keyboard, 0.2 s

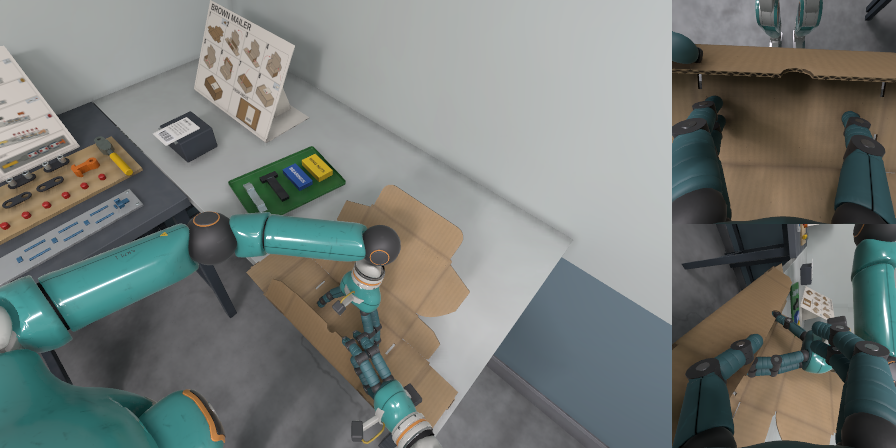R 49 669 208, -50 26 83, -12 -96 24, 53, tips 0 -32 145, 12 38 147, -12 38 146. L 36 740 291, -22 94 -25, -71 2 71, 126, tips 0 75 146, 12 -74 147, -12 -75 146. Base. Camera 759, 2 80 61, 100 -2 0

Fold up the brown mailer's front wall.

R> f1 s2 z2 thumb 0 -3 1 L> x8 middle 0 1 -1
